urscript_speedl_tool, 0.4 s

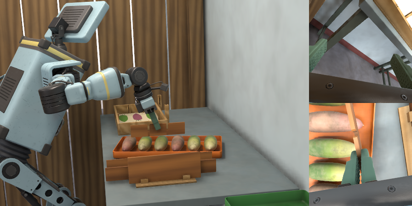R -11 461 1724, 33 94 4, 13 -1 -99, 5. L -536 591 2451, 96 27 -10, 7 -56 -83, 110. Base. Camera 585, -1 21 98, 100 5 0

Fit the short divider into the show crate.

speedl(in_tool([0.020, -0.276, -0.026, -0.01, -0.02, 0.00]), a=5) # right
rq_move(255) # right
speedl(in_tool([0.000, 0.000, 0.000, 0.00, 0.00, 0.00]), a=5) # left
rq_move(0) # left
set_base([0.000, 0.000, 0.000])
